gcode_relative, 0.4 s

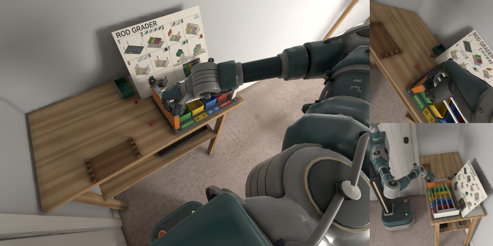R 433 -197 134, 0 -1 -100, 92 40 -1, 28, tips 14 25 124, 24 67 125, 6 69 125, -9 40 63, -22 39 57. Base. Head -32 59. Camera 110 -41 630, 44 -27 -85, -53 -85 0

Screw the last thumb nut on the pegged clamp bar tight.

G91 G1 X0.4 Y0.5 Z1.1 A0.0 B0.0 C6.9 S7.9
M100 (thumb) 0.6 6.5 -2.5
M100 (index) -0.8 -4.2 -1.1
M100 (middle) 0.0 -3.2 -1.4
M100 (ring) 0.0 0.0 -1.1
M100 (little) 0.4 0.5 -1.1
